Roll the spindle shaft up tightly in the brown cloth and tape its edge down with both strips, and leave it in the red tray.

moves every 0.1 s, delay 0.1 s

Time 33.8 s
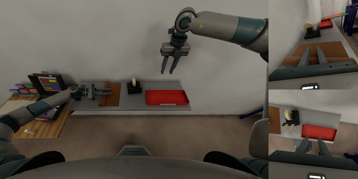C552 R551594357500600500600500500042e626534318 L453653363590533527526509404030e355602274 E500552

L504498498
L501491498
L490486499500500503500
L480482499500500508500
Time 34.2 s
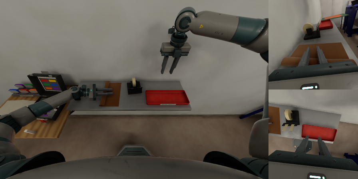C552 R551594357500600500600500500042e626534318 L454651363590533527526508404030e355601273 E500552

L478484499500500509500
L483489498500500507500
L491494498500500504500
L495497499
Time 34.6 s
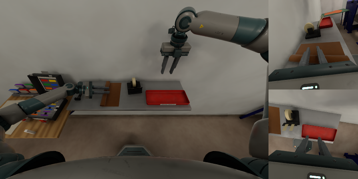C552 R551594357500600500600500500042e626534318 L448648363587540528526510404030e351593273 E500552

hold
hold
hold
L516508499500500494500
L529517499501500489500
